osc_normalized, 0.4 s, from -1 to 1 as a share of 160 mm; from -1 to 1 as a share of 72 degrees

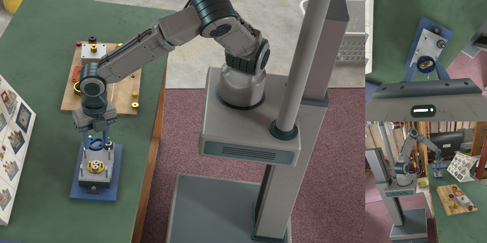R 463 304 133, -1 0 -100, -83 -55 0, 48. Base. Camera 194 1416 1286, 2 -73 -68, -99 -10 8

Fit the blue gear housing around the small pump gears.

[-0.020, 0.103, -0.052, 0.004, -0.008, 0.225, 0.18, 0.000, 0.000, 0.000]
